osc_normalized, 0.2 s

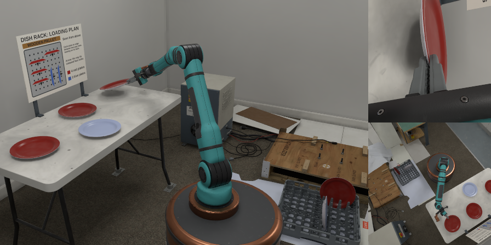R 959 -337 846, 83 30 -47, 45 16 88, 3. Base. Camera -659 1268 1574, 53 -74 -42, -81 -59 0

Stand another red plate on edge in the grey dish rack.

[-0.085, -0.123, 0.034, -0.005, -0.006, -0.042, 0.99, 0.000, 0.000, 0.000]
